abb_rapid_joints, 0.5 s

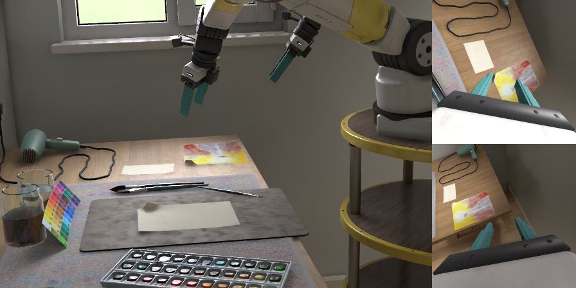R joints 50 38 52 117 128 -15 -1, 651 -152 196, 48 34 -81, 57 -82 0, 59. L joints -112 -54 -107 115 97 -39 56, 646 249 174, 48 -18 -86, 9 -96 26, 60. Camera -525 1574 515, 62 -75 -25, -78 -63 -3
T_ROB_R: MoveAbsJ [49.9,37.7,52.5,116.9,128.2,-15.0,-0.9], vmax, fine, tool0;
T_ROB_R: g_MoveTo 58.6;
T_ROB_L: MoveAbsJ [-112.5,-53.9,-106.9,115.2,97.0,-38.8,56.1], vmax, fine, tool0;
T_ROB_L: g_MoveTo 59.6;

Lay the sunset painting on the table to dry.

Stop;
